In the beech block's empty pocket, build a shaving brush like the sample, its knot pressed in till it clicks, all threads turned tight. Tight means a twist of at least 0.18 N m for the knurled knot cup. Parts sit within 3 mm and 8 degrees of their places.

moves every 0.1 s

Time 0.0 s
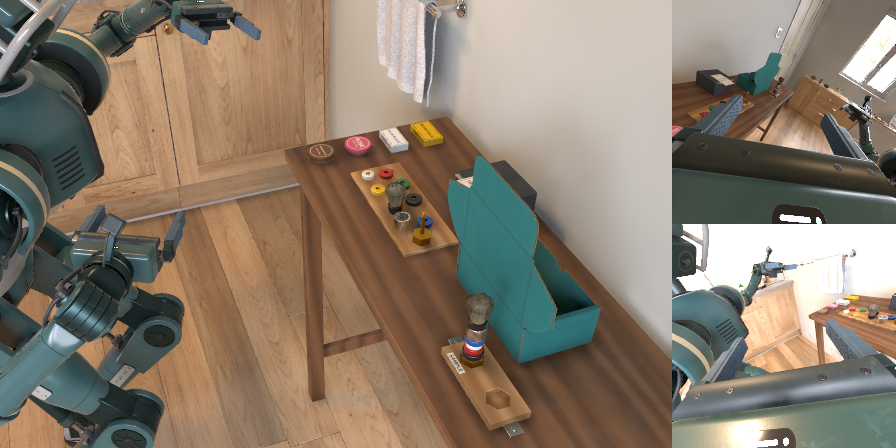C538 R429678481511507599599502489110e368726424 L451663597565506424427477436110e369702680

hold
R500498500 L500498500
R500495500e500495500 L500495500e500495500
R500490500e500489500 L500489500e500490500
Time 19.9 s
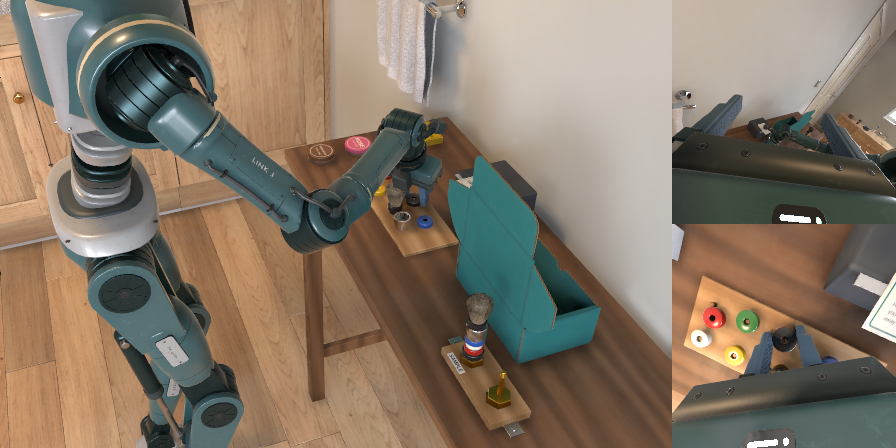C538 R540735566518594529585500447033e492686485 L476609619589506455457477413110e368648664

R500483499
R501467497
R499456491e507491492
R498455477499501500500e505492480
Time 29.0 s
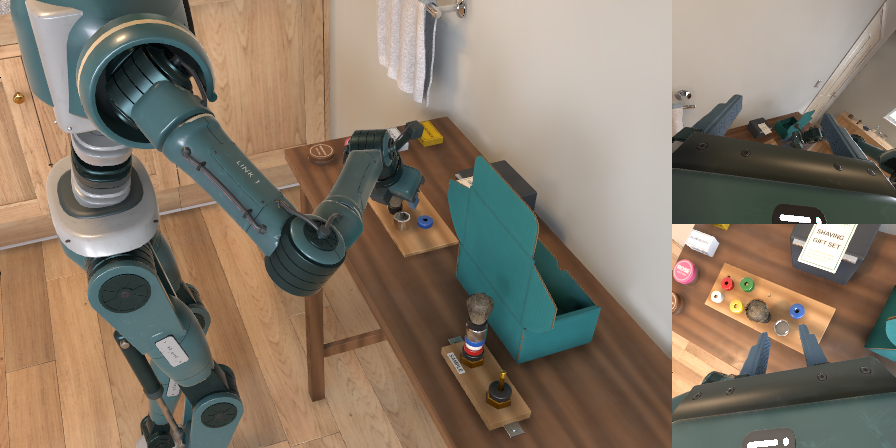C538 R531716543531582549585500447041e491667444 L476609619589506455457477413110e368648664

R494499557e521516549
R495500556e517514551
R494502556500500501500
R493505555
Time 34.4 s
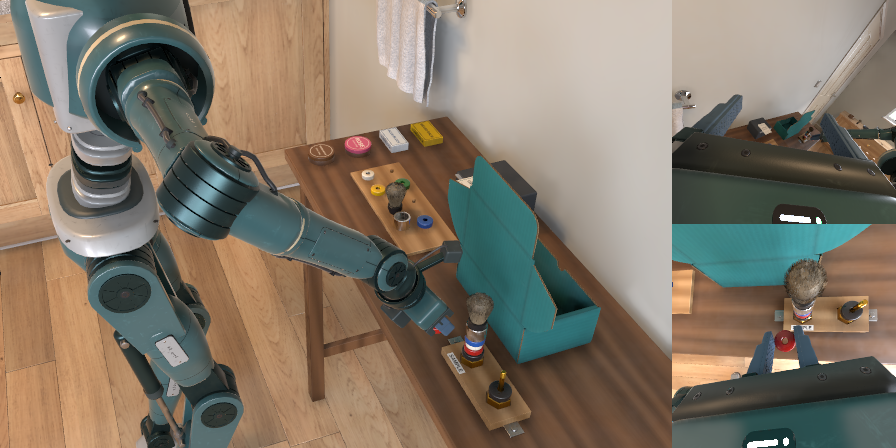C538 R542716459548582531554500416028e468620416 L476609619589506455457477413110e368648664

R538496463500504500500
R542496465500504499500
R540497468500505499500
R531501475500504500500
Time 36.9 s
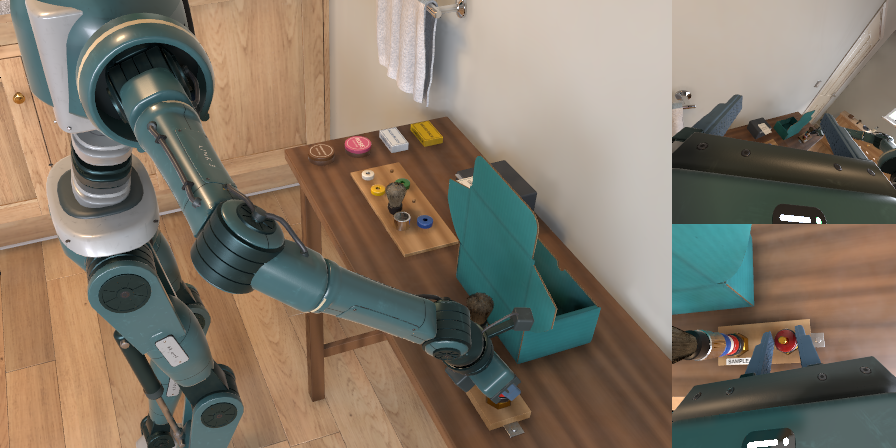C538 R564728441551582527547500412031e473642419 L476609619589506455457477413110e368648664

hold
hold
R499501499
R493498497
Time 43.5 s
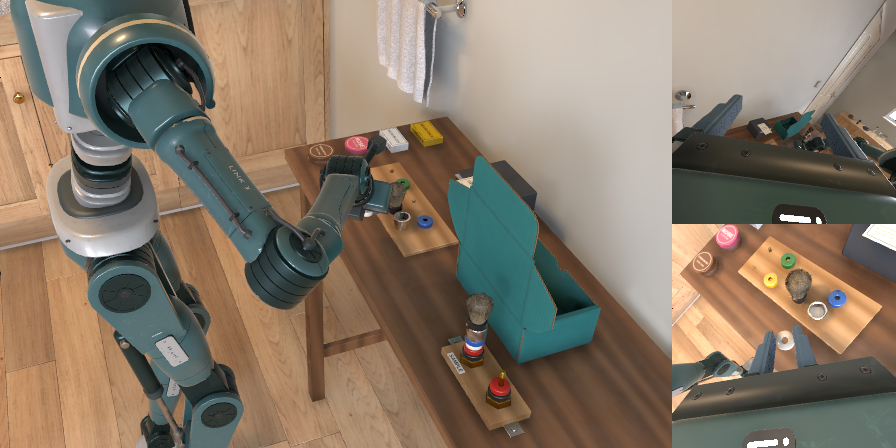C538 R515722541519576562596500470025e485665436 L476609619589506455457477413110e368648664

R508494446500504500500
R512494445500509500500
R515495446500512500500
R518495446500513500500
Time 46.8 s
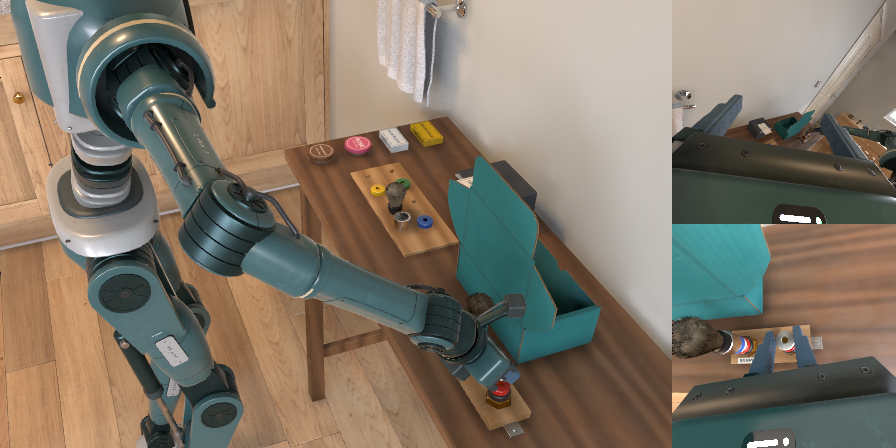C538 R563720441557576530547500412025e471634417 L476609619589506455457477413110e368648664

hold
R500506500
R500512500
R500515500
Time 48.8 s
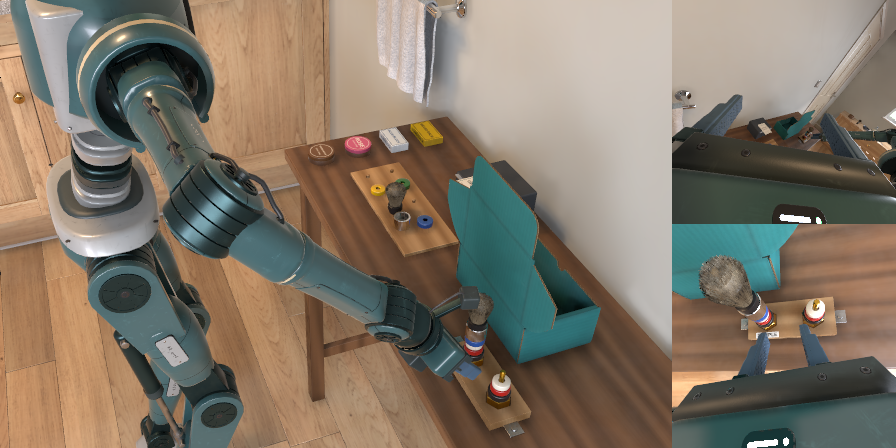C538 R549723447556577530548500412043e468626416 L476609619589506455457477413110e368648664

R495500510e500499500 Le500500499
R495500509e501499499
R495499511500499500500e502497501
R494500511e500499500 Le499500500
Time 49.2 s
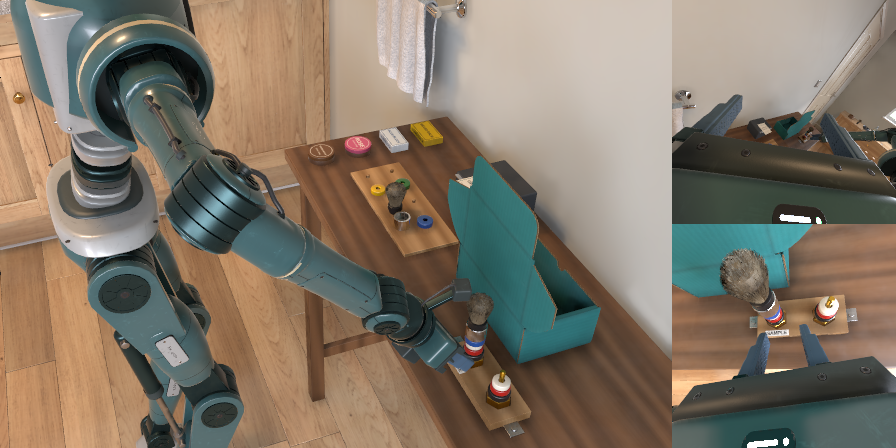C538 R546723452556577531549500413043e469625416 L476609619589506455457477413110e368648664

R494500510e498502499 Le500500500
R494500512e495505497 Le500500500
R493500517498501501500e494508497 Le499500500
R492499522
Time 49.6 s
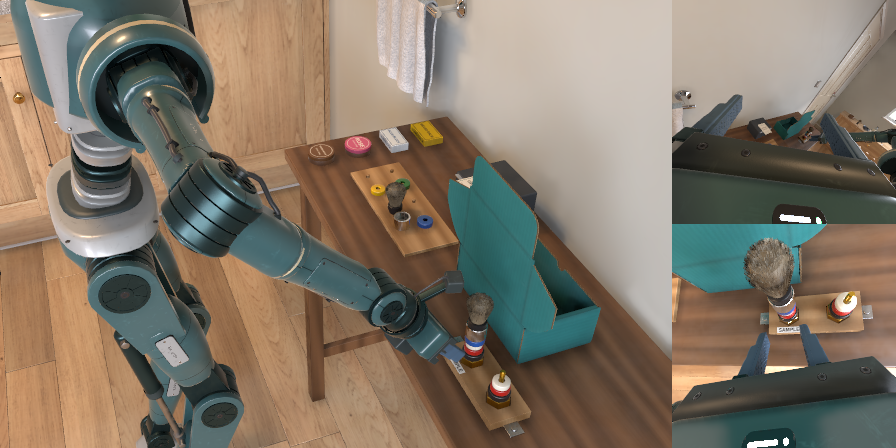C538 R543723457554578533550502413043e468625415 L476609619589506455457477413110e368648664

R492498524497501499500
R492497527
R489497535499500499500
R485498545500499501500
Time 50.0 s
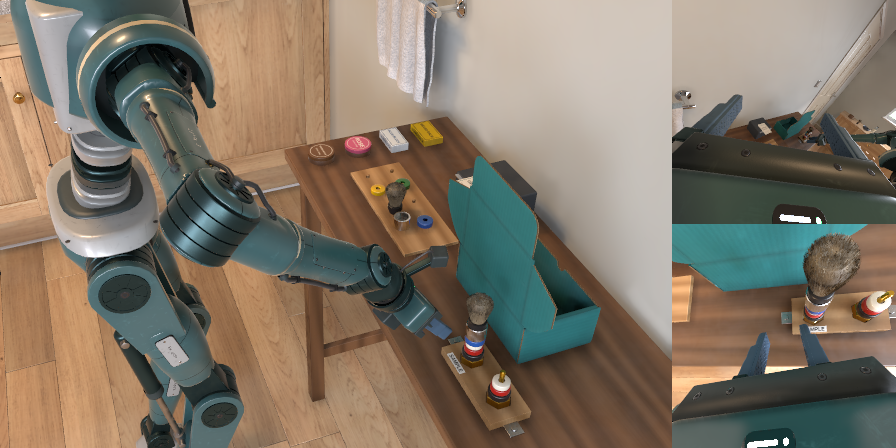C538 R539722469554578531550500413043e467628415 L476609619589506455457477413110e368648664

R484498553500498501500
R486496556499498501500
R487496557499498501500
R488497557499498502500
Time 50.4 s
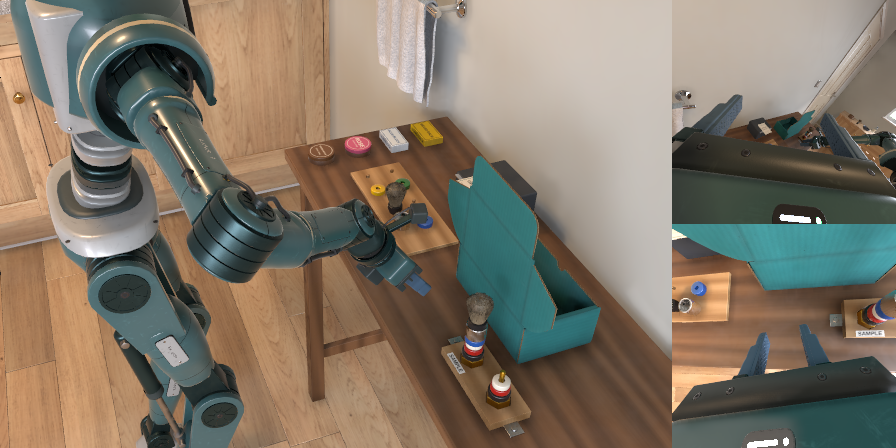C538 R533721493552579531552499415043e473637418 L476609619589506455457477413110e368648664

R490498558500498502500
R493498558500498501500e528532525
R499499557499498501500e530533531
R504500557499497501500e530533537
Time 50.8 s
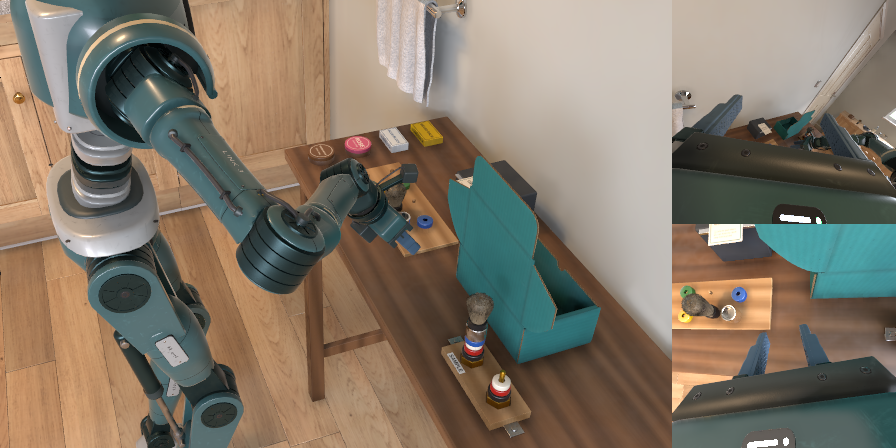C538 R531720514550580532554499416043e484651428 L476609619589506455457477413110e368647664

R509503556500498502500
R516504555500498502500
R520507552e526522547
R522511549500498501500e524515547
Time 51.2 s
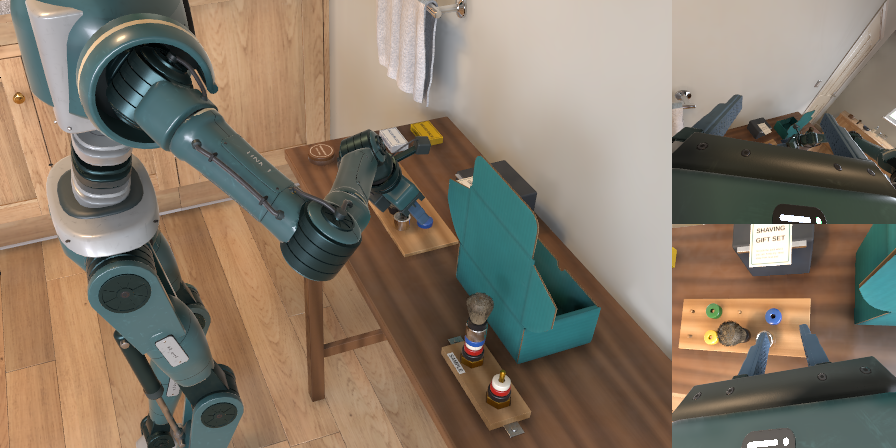C538 R538722539547582533557500418043e495663447 L476609619589507455457477413110e368648664

R517515537e516511537
R511516520
R504514506500500500500
R501507501
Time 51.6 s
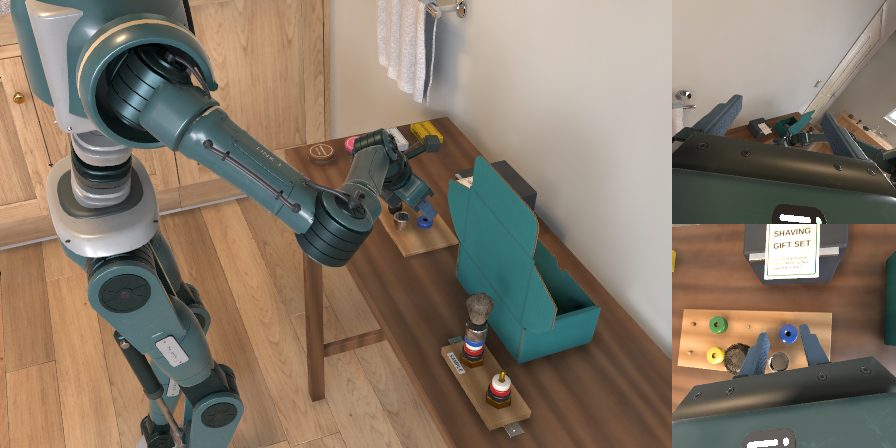C538 R543728547547582533558500418043e499667458 L476609619589506455457477413110e368648664

hold
hold
R501501499
R504507499
R506513500
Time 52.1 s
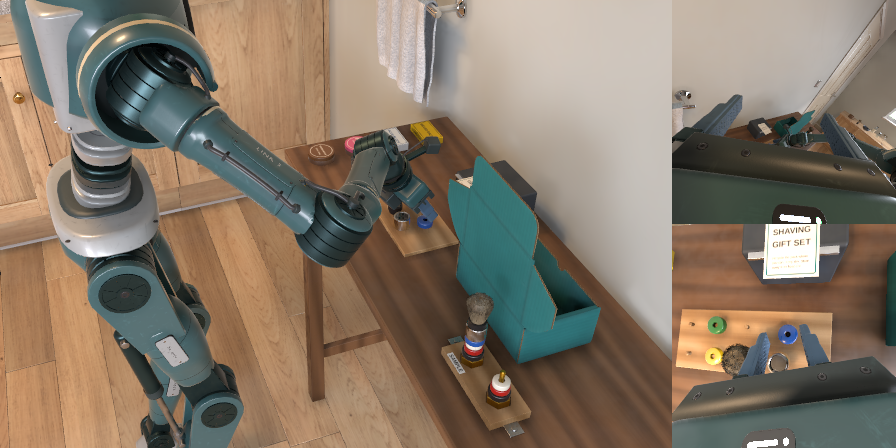C538 R543729547547582533558500418043e499667458 L476609619589506455457477413110e368648664

R506516502
R506515503
R504510502
hold
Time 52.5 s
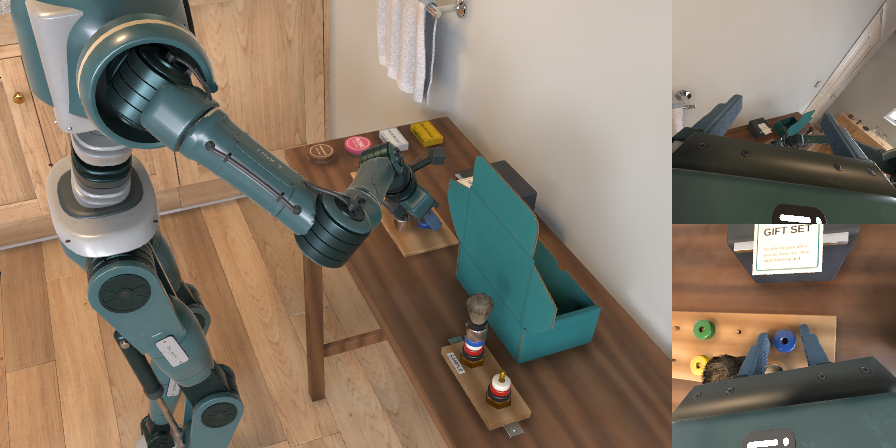C538 R546735548547582533558500419043e499670460 L476609619589506455457477413110e368648664

hold
R499500500500500500460
R499500500500500500460
R500500500500500500460
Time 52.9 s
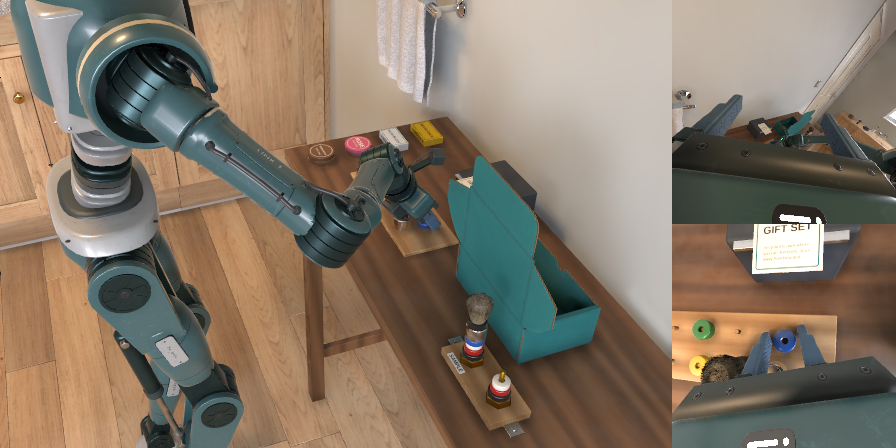C538 R545735548547582533558500419032e499670460 L476609619589506455457477413110e368648664

R500500500500500500467
hold
R500500500
R500498500
R500491500
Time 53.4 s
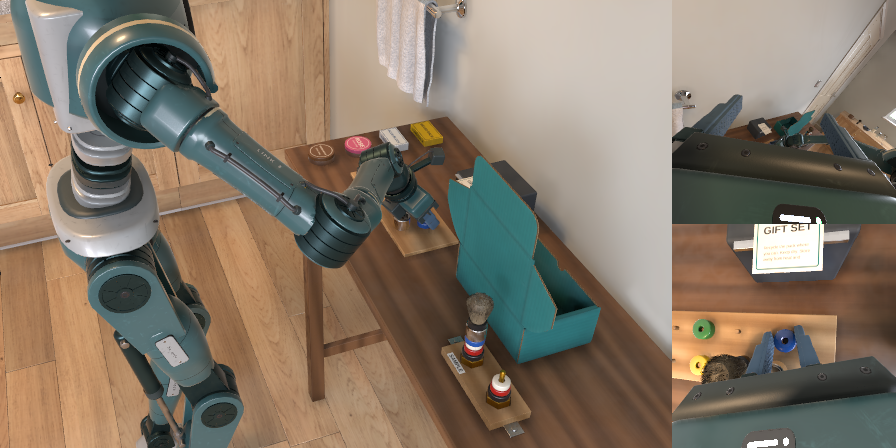C538 R545734548547582533558500419030e499670460 L476609619589506455457477413110e368648664

R498482498
R488474489
R478469479500501500500
R471468469
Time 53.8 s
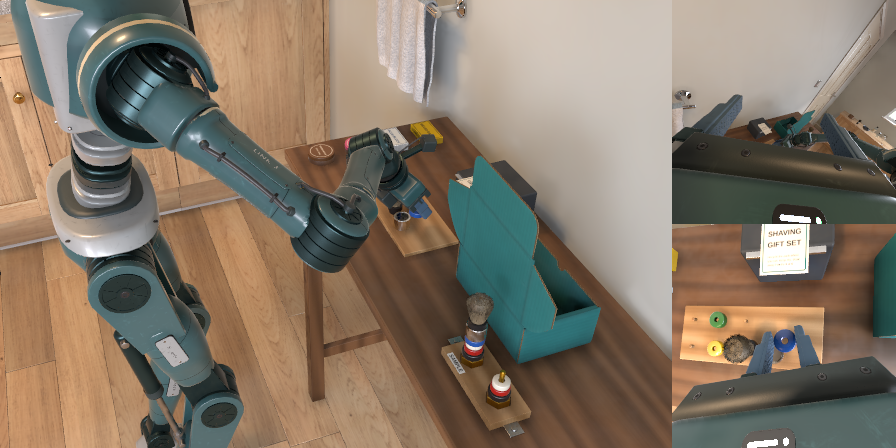C538 R539723542547582533557500418030e498666454 L476609619589506455457477413110e368648664

R471471462499502500500e487477460
R477475454e483471457
R485477450499502500500
R492479447
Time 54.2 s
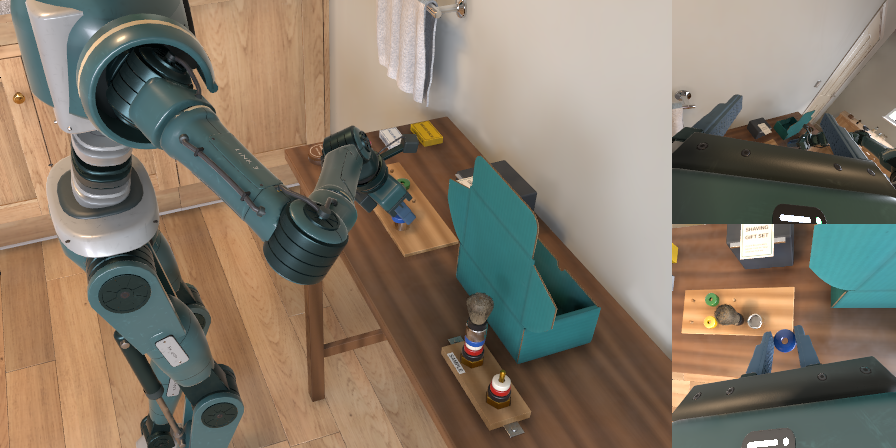C538 R531713523548582531555500416030e491655436 L476609619589506455457477413110e368648664

R496480446500501500500
R499481445500501500500
R501482445500502500500
R502482445
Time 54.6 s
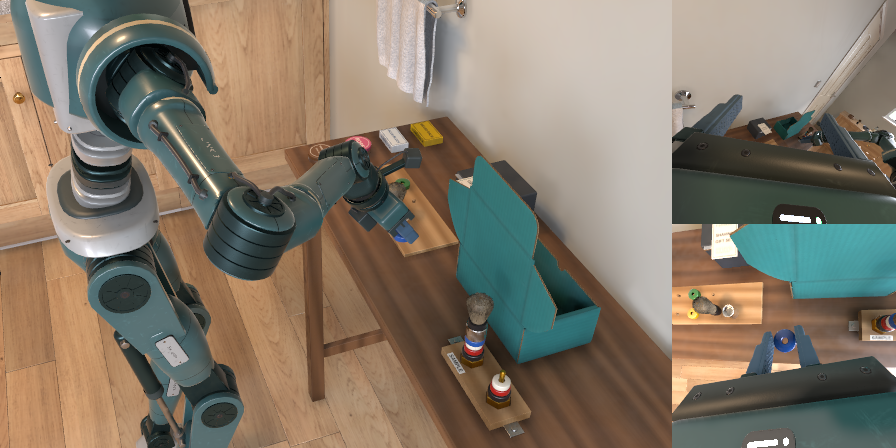C538 R530705500549582530553500415030e476638420 L476609619589506455457477413110e368648664

R502482445500501500500
R502482446500501500500
R504483445500502500500
R508486445
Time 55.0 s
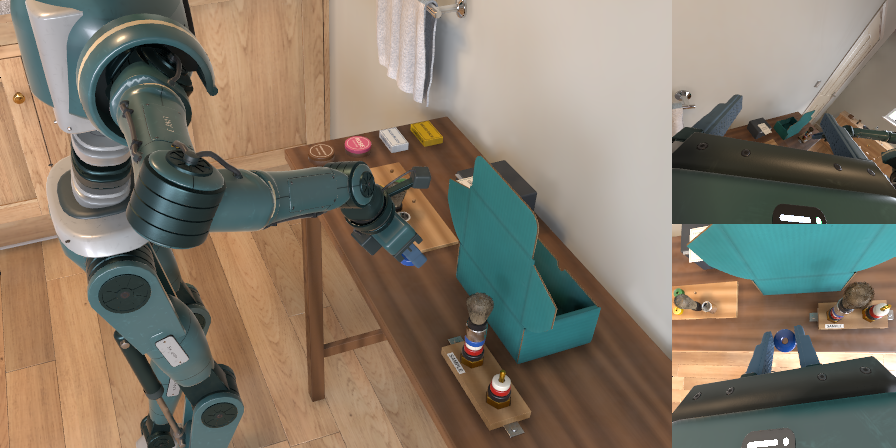C538 R531698477549582530551500414030e460621413 L476609619589506455457477413110e368648664

R513489446500502500500e474477497
R521496449
R529502451500502500500
R537510458
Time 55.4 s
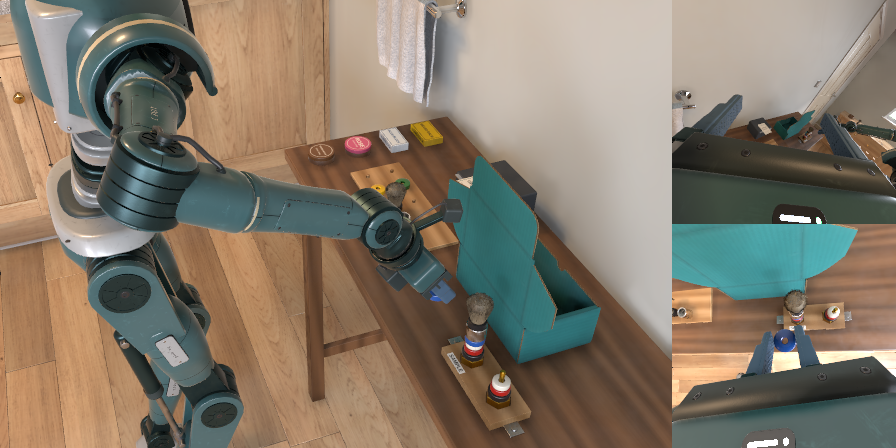C538 R541697456550582528549500413030e454615412 L476609619589506455457477413110e368648664

R542515464500501500500
R544519469500501500500
R543520471500502499500
R534520478
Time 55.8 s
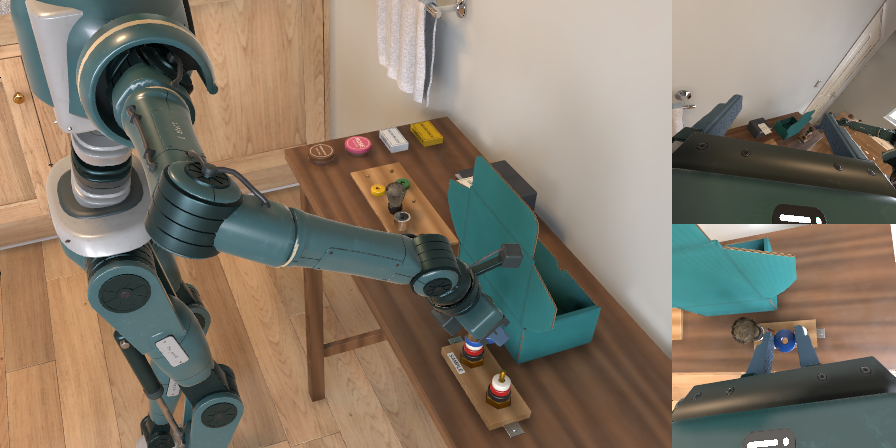C538 R559704443551582527547500412030e463625414 L476609619589506455457477413110e368648664

R523520485
R511522493
R504525498
R500523500
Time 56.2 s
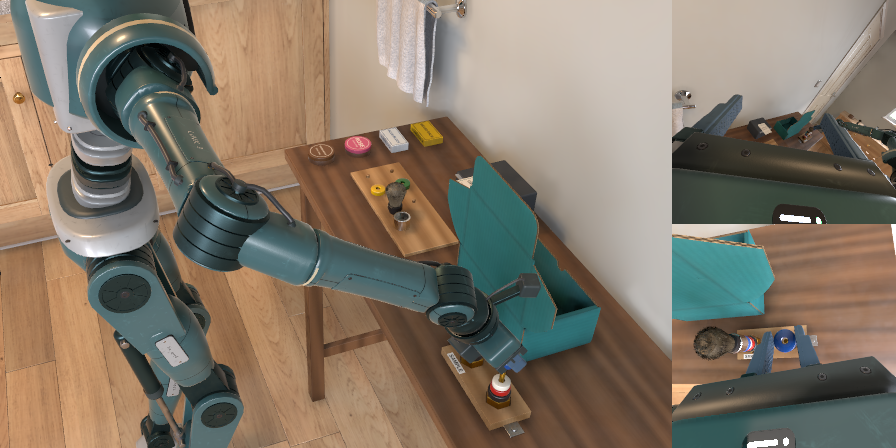C538 R563713440551582527547500412030e470631416 L476609619589506455457477413110e368648664

R499519501
R500511500500501500500
hold
hold
hold
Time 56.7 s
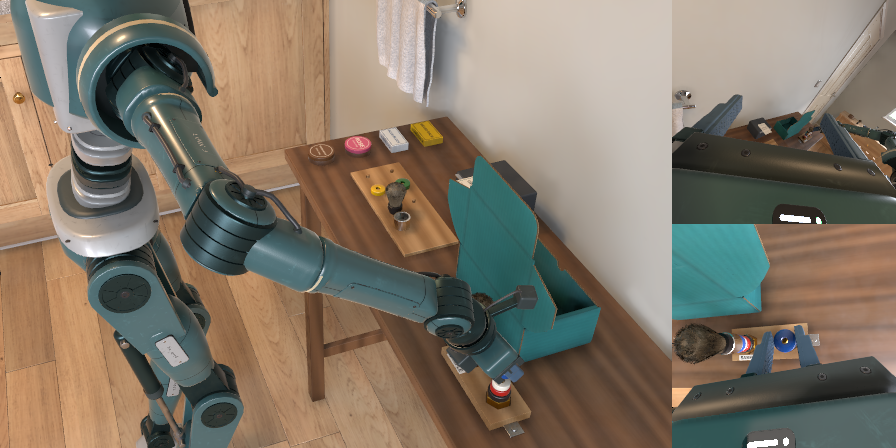C538 R563717440551582527546500411030e471633417 L476609619589506455457477413110e368648664

R500500501
R500500502
R500501502
R500503501
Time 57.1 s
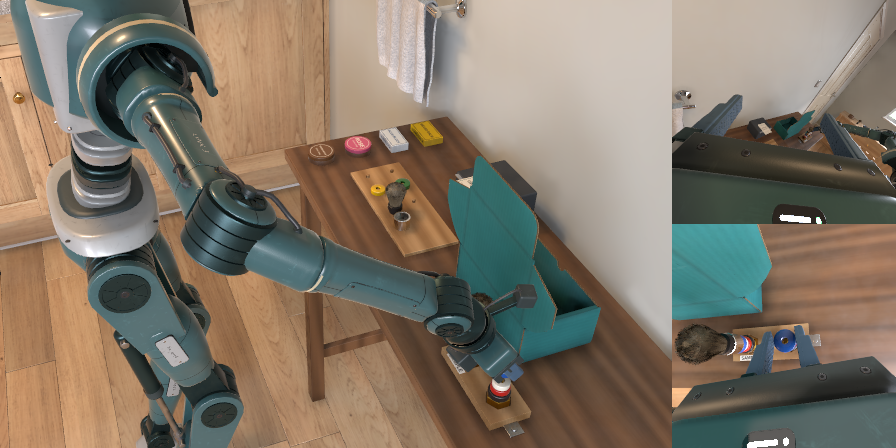C538 R563718441551582527546500411030e472633417 L476609619589506455457477413110e368648664

R500505500
R500506500
R499504500
R499502500
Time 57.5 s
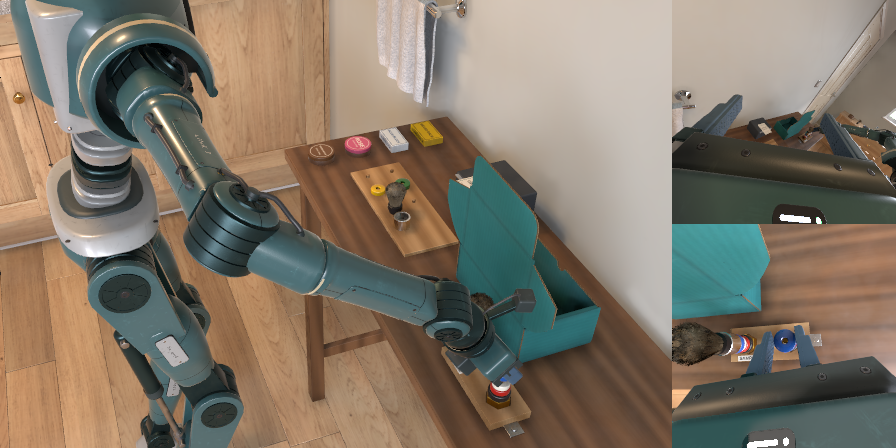C538 R563720441551582527546500411030e472634417 L476609619589506455457477413110e368648664

hold
hold
R500504500
R500507500
R500509500
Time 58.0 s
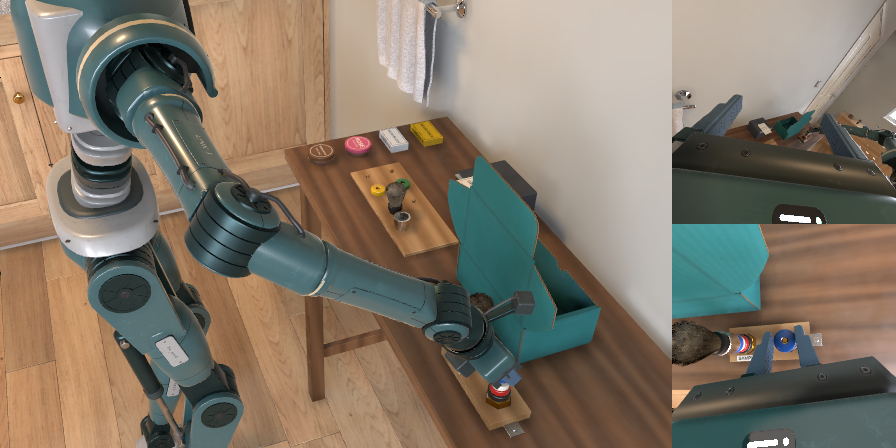C538 R563721441551582527546500411030e473635418 L476609619589506455457477413110e368648664

R500508500
R500505500
R500502500500500500511
hold
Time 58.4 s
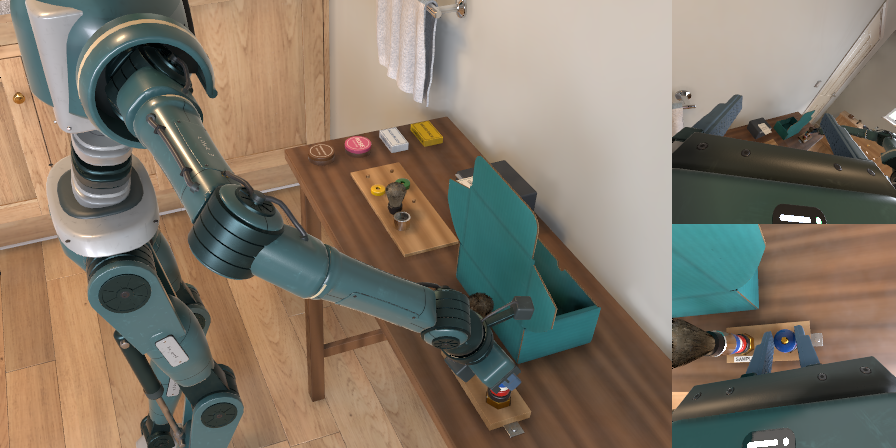C538 R563723441551582527546500411030e473636418 L476609619589506455457477413110e368648664

hold
hold
hold
hold
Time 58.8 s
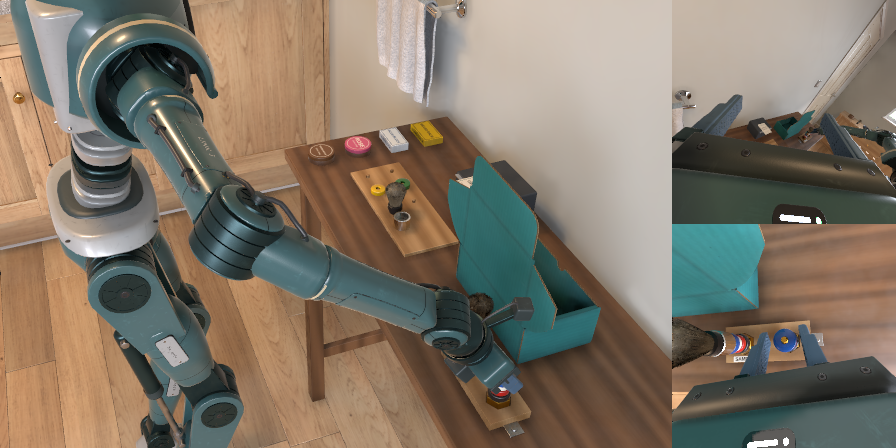C538 R563723441551582527547500412041e473636418 L476609619589506455457477413110e368648664

R500498500
R500491500
R497484502500499501505
R482481511498497502500
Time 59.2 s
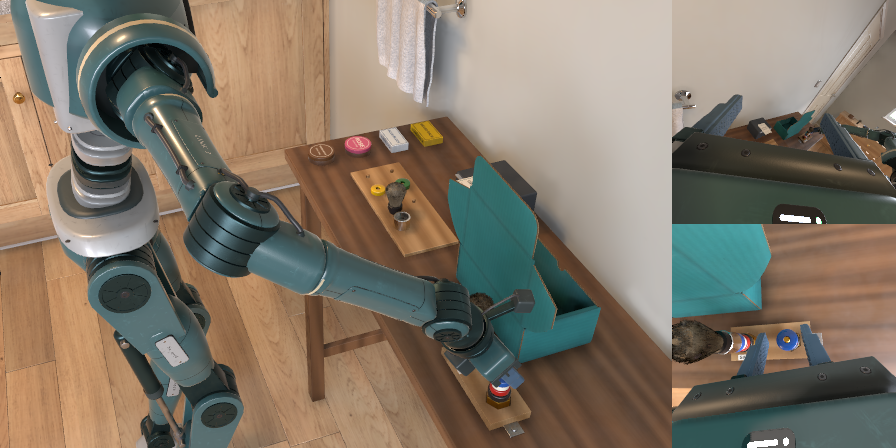C538 R562719441550582527547500412046e472634417 L476609619589506455457477413110e368648664

R466483522495494504500
R457487532494492505500
R458492538494491506500
R464497545494491507500
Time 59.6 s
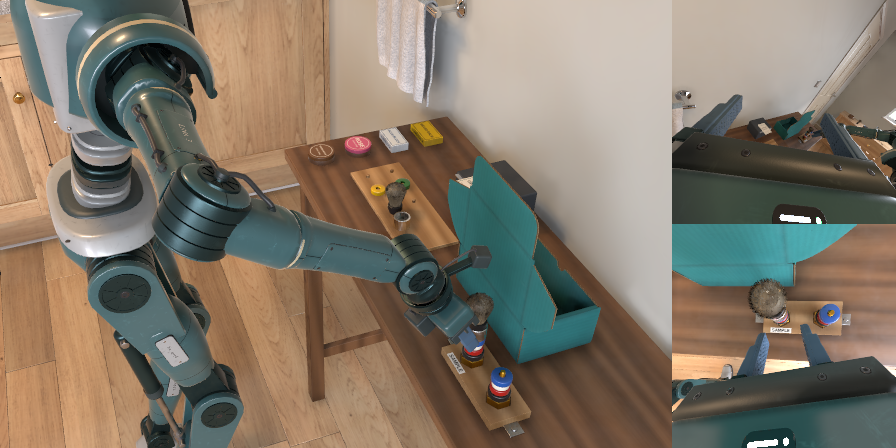C538 R545714455541588525557497418046e465626414 L476609619589506455457477413110e368648664

R471500549493491507500
R477503553493490507500
R482505554494490506500
R485506556494491506500
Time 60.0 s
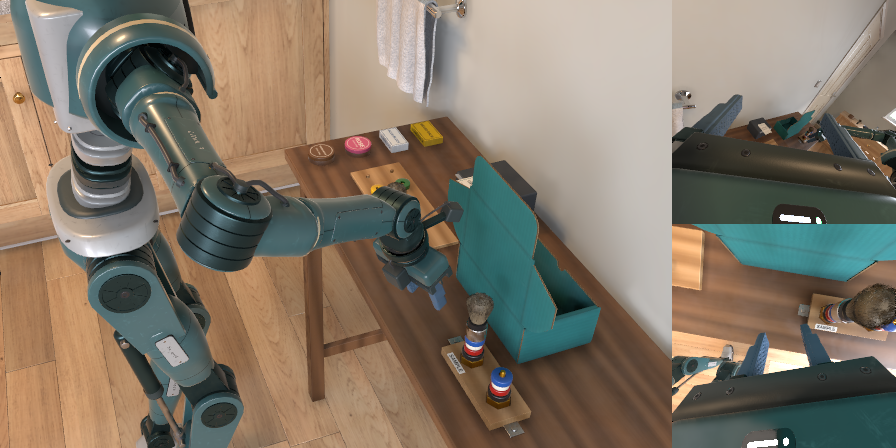C538 R536716477530593521568495427046e471632416 L476609619589506455457477413110e368648664

R486506555494491506500
R487505556494491507500e534530524
R486506555494491507500e536530531
R487506555493490506500
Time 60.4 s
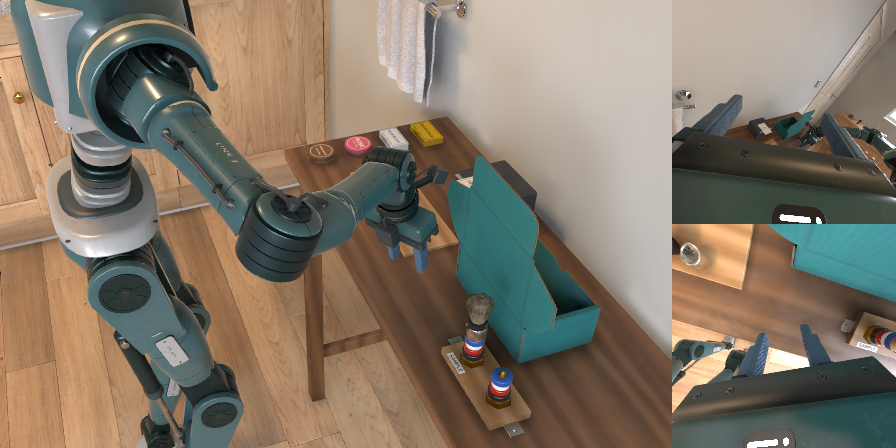C538 R531718501519597515577495437046e484644426 L476609619589506455457477413110e368648664

R487507554494491506500
R489506555494491507500
R492505556494491507500
R497504557494490507500
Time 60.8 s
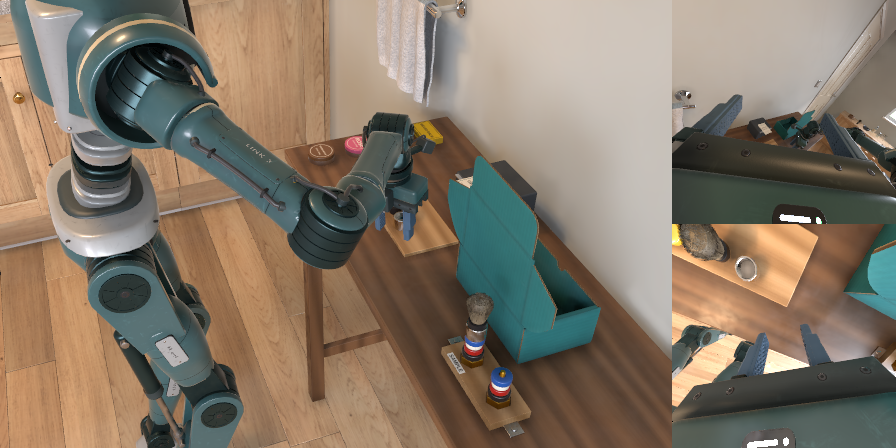C538 R527720524508599508585497448046e498657445 L476609619589506455457477413110e368648664

R503504555494491506500
R510507552495492506500
R515510545496493505500
R512514530497495503500
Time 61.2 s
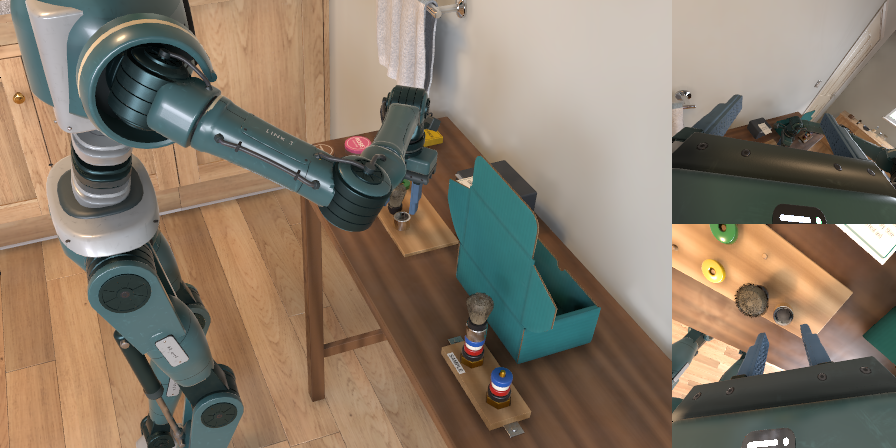C538 R532723544500600500591500458046e506662470 L476609619589506455457477413110e368648664

R506516514
R502512503
hold
hold
hold
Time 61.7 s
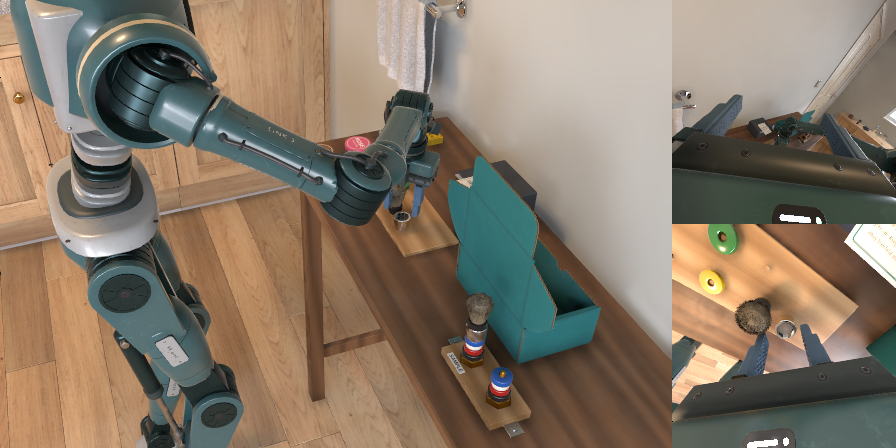C538 R532727546500600500591500459046e507663476 L476609619589506455457477413110e368648664

R500508499
R501515498
R501519498
R501517499
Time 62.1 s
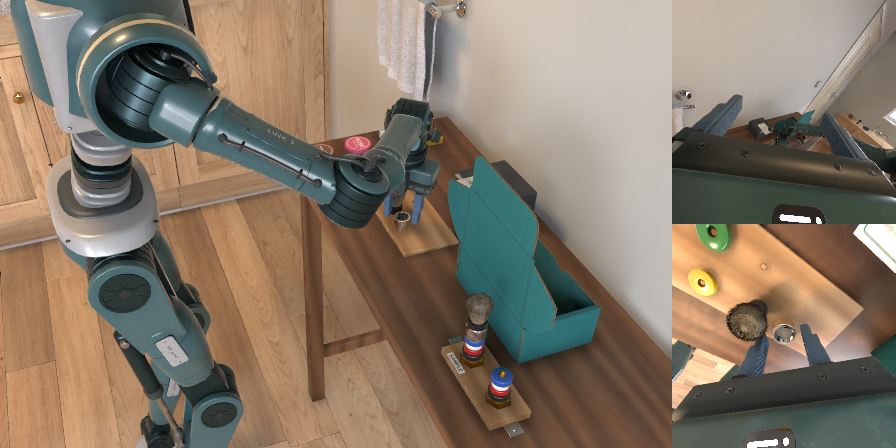C538 R533732545500600500591500459046e506665476 L476609619589506455457477413110e368648664

R500511500
hold
hold
R499500500500500500460
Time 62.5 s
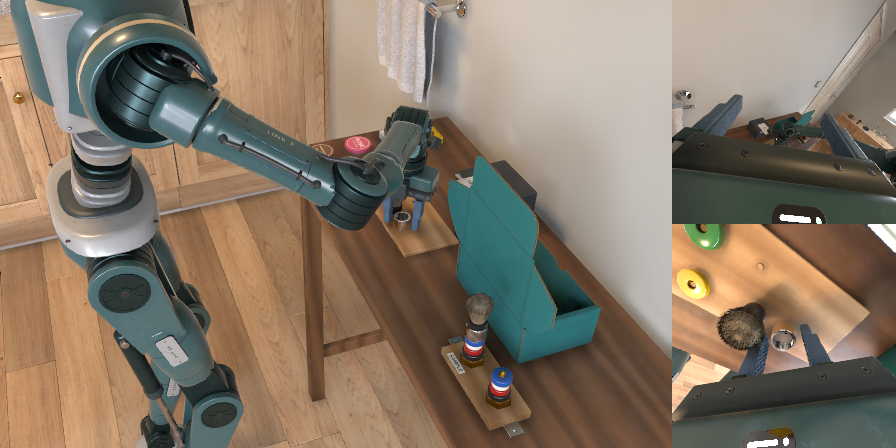C538 R533735545500600500591500459046e505666476 L476609619589506455457477413110e368648664

R500500500500500500460
R500500500500500500460
hold
R500498500
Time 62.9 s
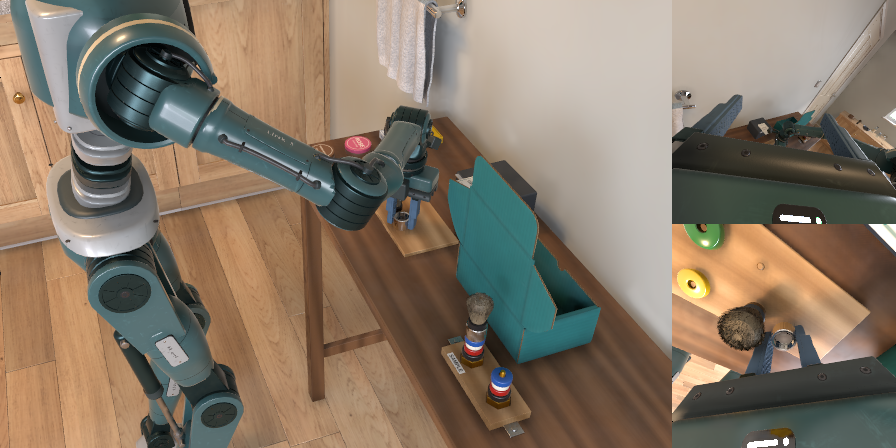C538 R533735545500600500591500459031e505666476 L476609619589506455457477413110e368648664

R500492500
R499484497
R494478484500502500500
R488475469500504500500
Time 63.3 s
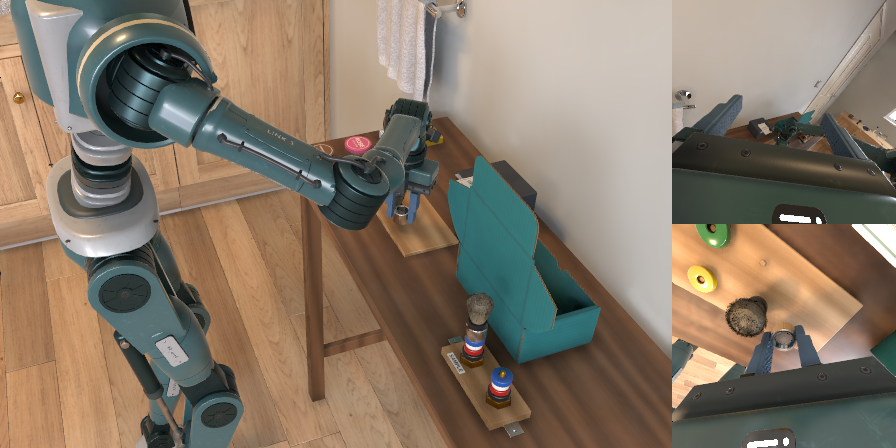C538 R532729543500600500591500458031e506664473 L476609619589506455457477413110e368648664

R484478457500507500500
R482483452500508500500
R486487448499508500500
R492488446499508500500
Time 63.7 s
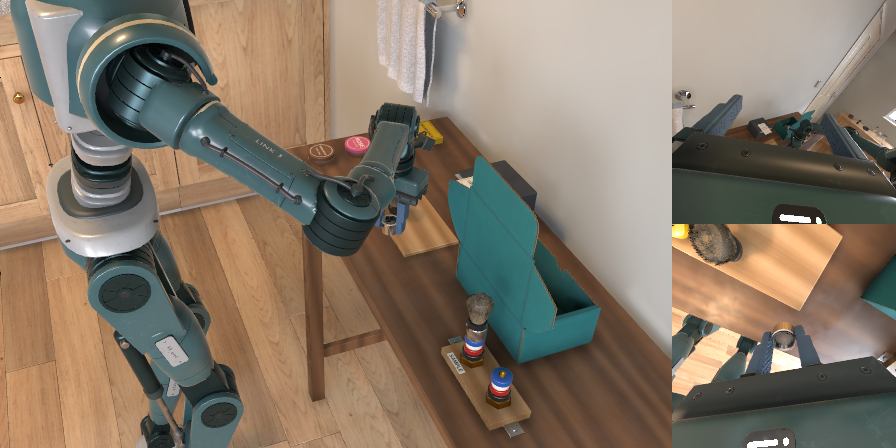C538 R525722524501600500586499449031e501659452 L476609619589506455457477413110e368648664

R498491445499508501500
R503493444500508501500
R509494445500508500500
R511496445500508500500
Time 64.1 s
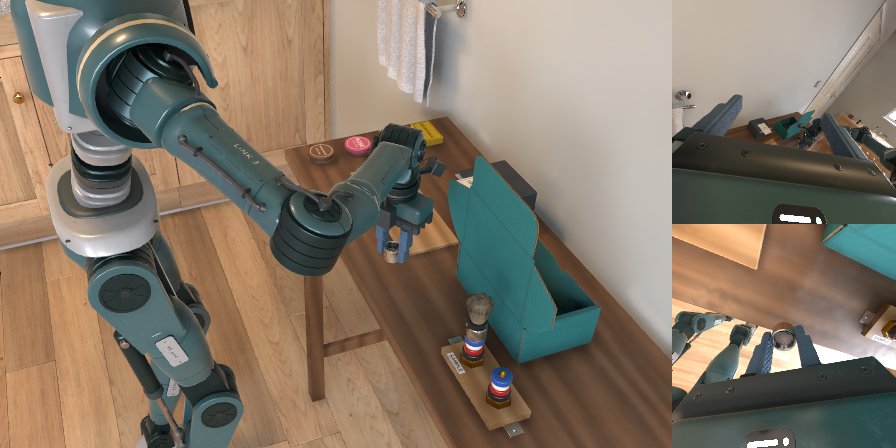C538 R525719503500600500580500440031e491651435 L476609619589506455457477413110e368648664

R513496446500508500500
R514497446499508500500
R515496446499508500500
R515496446500507500500
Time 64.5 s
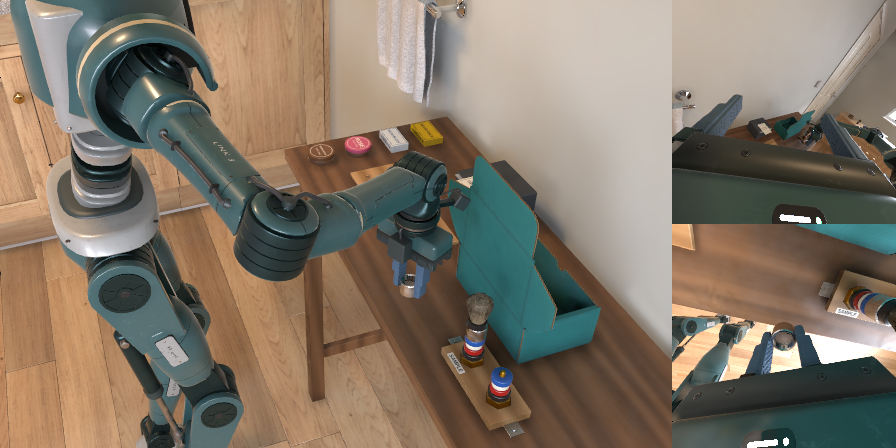C538 R531717478500600500572500430031e482642425 L476609619589506455457477413110e368648664

R515497446500505500500
R516497447
R520496448
R525496451500500499500
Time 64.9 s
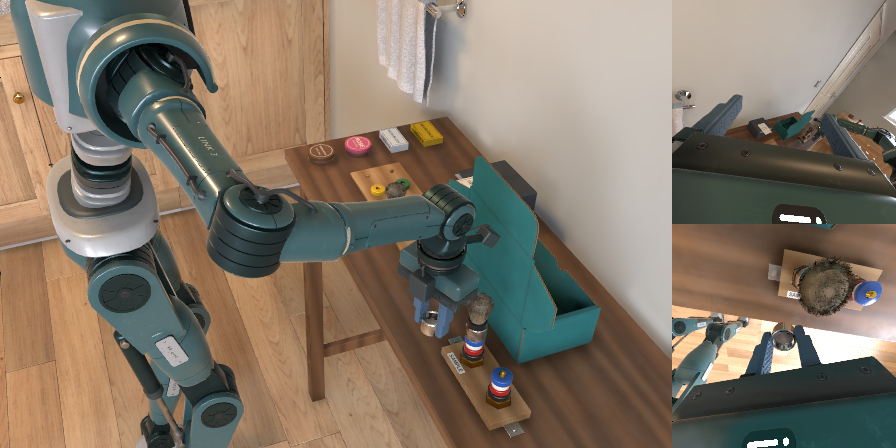C538 R538716456500600500568500427031e477637420 L476609619589506455457477413110e368648664

R534497458
R542498467
R545498479e526514520
R541500488
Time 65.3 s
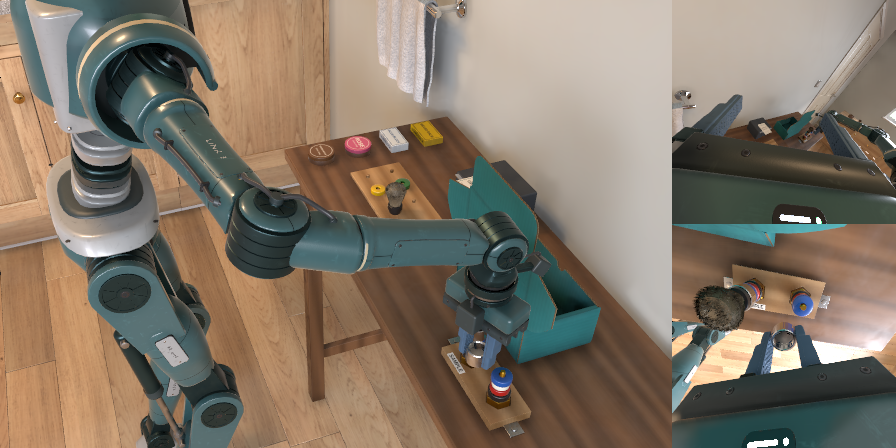C538 R554714441500600500568500427031e483641425 L476609619589506455457477413110e368648664

R528505495
R513511499
R504509500
R501504501
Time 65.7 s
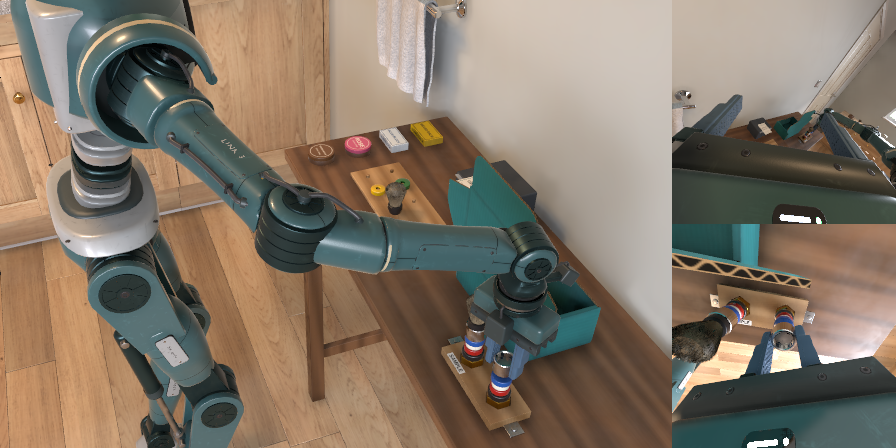C538 R561717439500600499568500427031e489644430 L476609619589506455457477413110e368648664

hold
hold
hold
R500500500501501500500
R501501500
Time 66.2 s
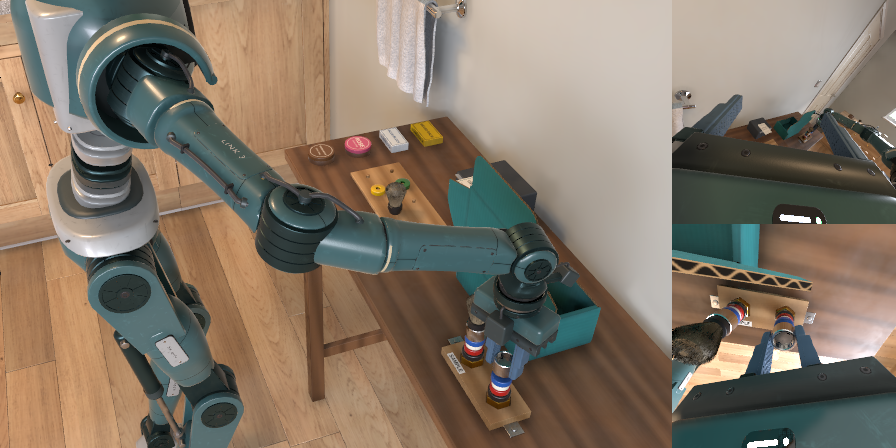C538 R561717440500600500568500427031e489645430 L476609619589506455457477413110e368648664

R501502499
R500503500
R500504500
R500505500
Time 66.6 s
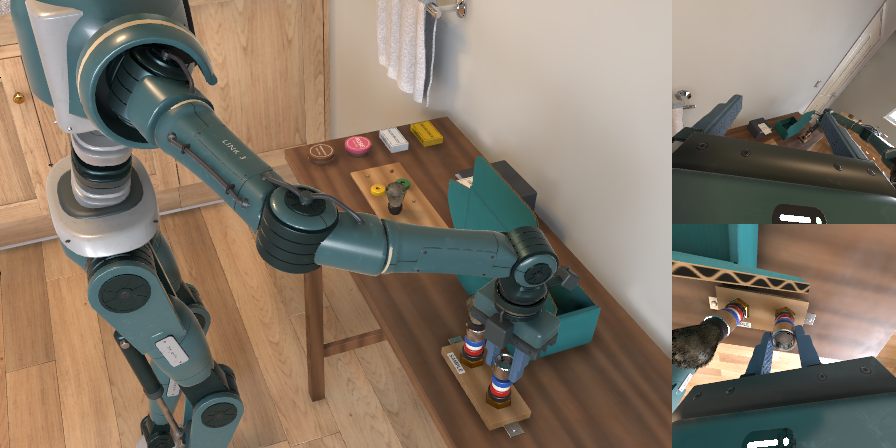C538 R561718439500600500568500426031e489645431 L476609619589506455457477413110e368648664

R500504500
R500503500
hold
hold
R500503500500519500500
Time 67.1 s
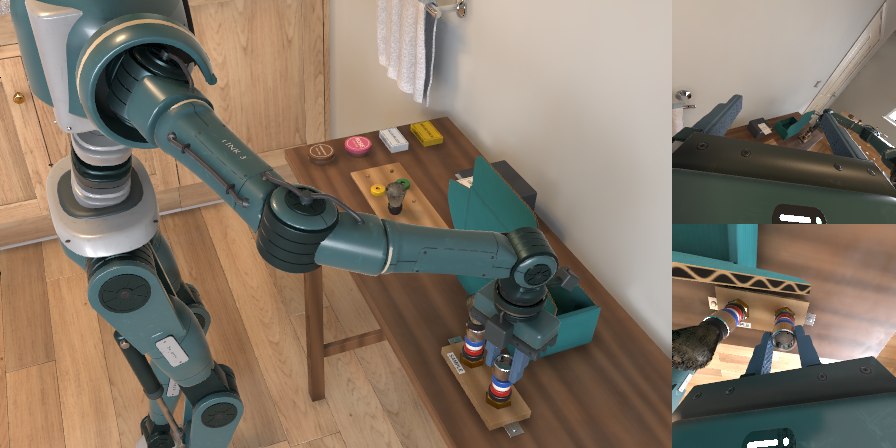C538 R562719439500600500566500425031e489645431 L476609619589506455457477413110e368648664

R500503500499538501500
R500503500499548501500
R500503500499549501500
R500503500499550501500
